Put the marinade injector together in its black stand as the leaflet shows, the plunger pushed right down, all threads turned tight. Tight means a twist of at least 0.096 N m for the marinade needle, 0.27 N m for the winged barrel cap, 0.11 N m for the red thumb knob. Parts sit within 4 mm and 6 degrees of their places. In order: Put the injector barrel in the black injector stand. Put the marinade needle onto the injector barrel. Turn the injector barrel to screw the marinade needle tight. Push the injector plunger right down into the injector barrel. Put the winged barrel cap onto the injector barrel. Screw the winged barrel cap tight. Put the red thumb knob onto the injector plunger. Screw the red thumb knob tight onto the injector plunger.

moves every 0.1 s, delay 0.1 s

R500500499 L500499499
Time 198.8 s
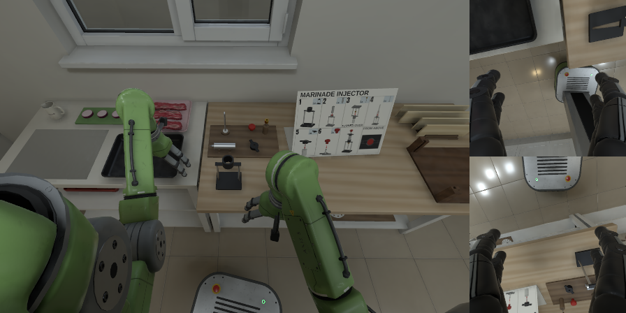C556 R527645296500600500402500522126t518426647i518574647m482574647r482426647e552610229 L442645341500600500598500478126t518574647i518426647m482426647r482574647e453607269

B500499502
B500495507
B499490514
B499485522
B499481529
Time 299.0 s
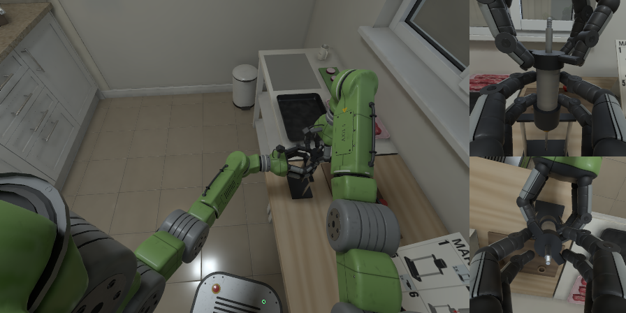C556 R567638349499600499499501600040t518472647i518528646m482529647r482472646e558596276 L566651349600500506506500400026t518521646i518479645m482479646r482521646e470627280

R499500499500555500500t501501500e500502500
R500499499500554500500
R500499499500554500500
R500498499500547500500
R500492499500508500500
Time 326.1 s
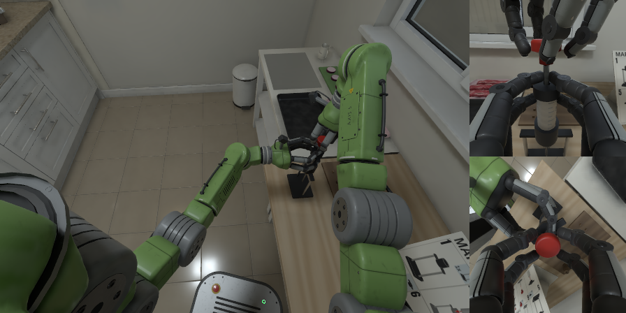C556 R567623350501600501552499585029t518477647i518522647m482522647r482478646e557587277 L566639349600500506506500400003t518507646i518488646m482478646r482520646e469624278

R499498499500440500500
R500498499500440500500i500499500e501495500
R500499499500440500500e501500502
R500499499500440500500e501501503
R499498499500440500500e501499503
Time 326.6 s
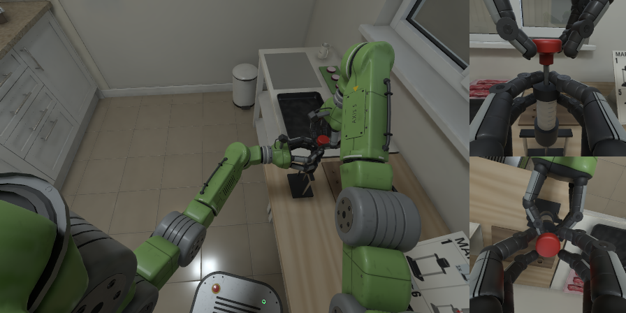C556 R567622350499600501438499579028t518478647i518522646m482523647r482478646e558584277 L566638349600500506506500400003t518507646i518488646m482478646r482520646e469624278

R500499499500440499500e500500503
R500499499500439499500e500500503
R499499499500439500500e500499503
R499498499500440500500e500498502
R499499499500440500500e500499502
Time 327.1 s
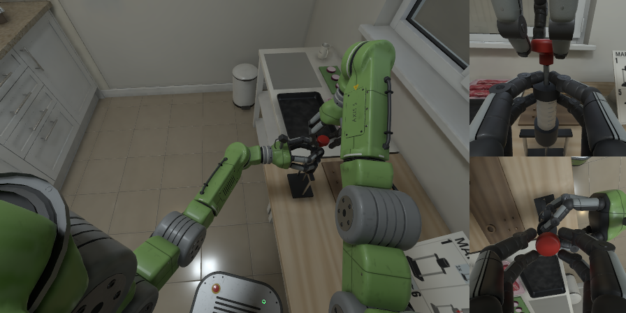C556 R567622350499600500400499490028t518478647i518522646m482523647r482478646e558584277 L566638349600500506506500400003t518507646i518488646m482478646r482520646e469624278

R499499499500439500500e500500502
R500499499500439499500e500500502
R500499499500440499500e500500501
R500499498500440500500e500500501
R499498498500439500500e500501501
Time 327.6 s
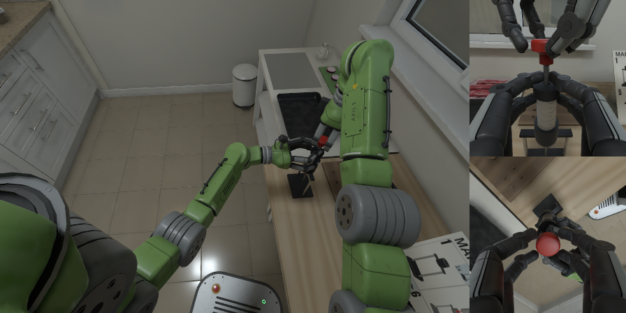C556 R567622350500600499464499407028t518478647i518522646m482523647r482478646e558583278 L566638349600500506506500400003t518507646i518488646m482478646r482520646e469624278

R499498499501439500500
R499499499501439500500
R500499499501439500500
R500499499500440500500
R500498499500440500500
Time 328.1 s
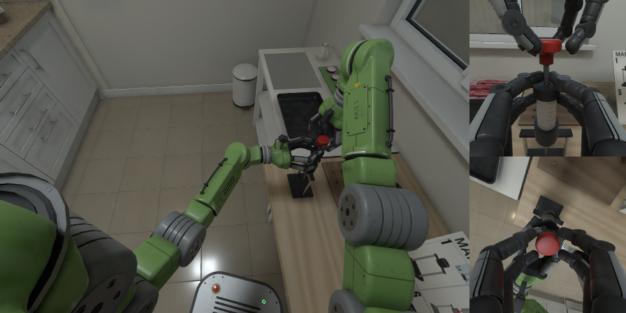C556 R567622350500600500568500427028t518478647i518522646m482523647r482478646e557579276 L566638349600500506506500400003t518507646i518488646m482478646r482520646e469624278

R499498499501440500500
R499499499501440500500
R500499499500443500500
R500498499500464500500
R500499499500487500500
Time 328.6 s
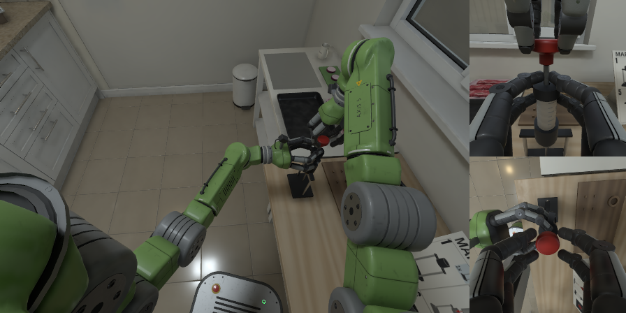C556 R567621350500600500599500516028t518478647i518522646m482523647r482478646e557577276 L566638349600500506506500400003t518507646i518488646m482478646r482520646e469624278

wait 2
Rt500503500i500498500m500497500r500502500
R499499499500501500500t500505500i500496500m500495500r500504500
R499499499500502500500t500505500i500496500m500495500
R499500499500502500500t500505500i500496500m500495500r500504500
R500500499500502500500t500504500i500496500m500495500r500504500
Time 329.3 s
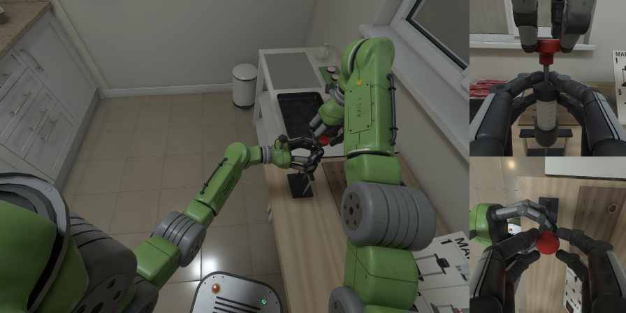C556 R567621350500600500599500514018t518484647i518518646m482517647r482482646e557577276 L566638349600500506506500400003t518507646i518488646m482478646r482520646e469624278

R500500498500503500500i500496500r500504500
R500500499500510500500t500504499i500495499m500495498r500504499
R499502499500520500500t500508496i500490496m500489495r500510496
R499503499500537500500t500508496i500490496m500488495
R500504499500552500500t500506497i500494497m500492496r500506497
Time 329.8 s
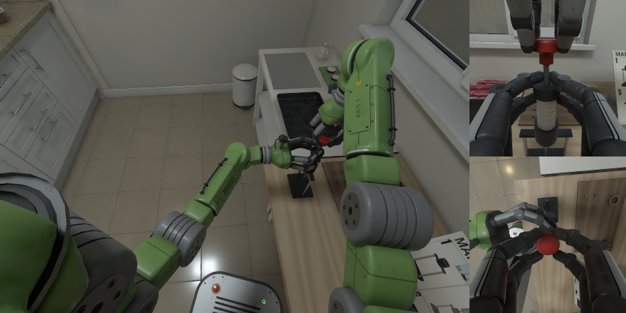C556 R567622350500600500600500492010t518487646i518513645m482514646r482487645e557580276 L566638349600500506506500400003t518507646i518488646m482478646r482520646e469624278

R500503499500559500500i500493497m500491496r500507497
R499503499500561500500t500508497i500490496m500488495r500511496
R499503499500561500500t500512495i500485494m500483493r500515494
R499503499500561500500t500513494i500484493m500482492r500516493
R500503499499561500500t500512495e500505503
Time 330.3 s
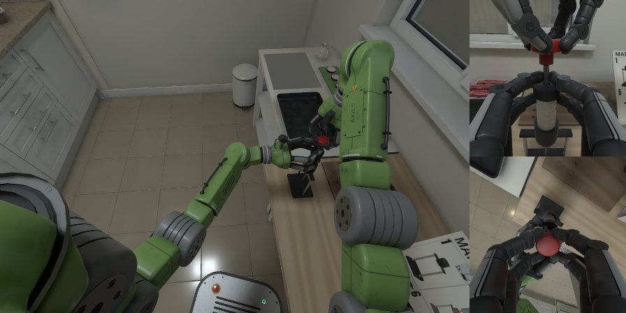C556 R567622350500600501540501409008t519488645i518512645m482513645r482488644e558586278 L566638349600500506506500400003t518507646i518488646m482478646r482520646e469624278

R500502499499562501500t499510496i500485494m500484494r500515494e500501502
R500502499500561500500i500486494r500514494e501501501
R500502499500561500500m500485494e500502501
R499502499500561500500t499509496i500487495r500513495e500501502
R499503499500561500500i500488495m500486494r500512495e501501502
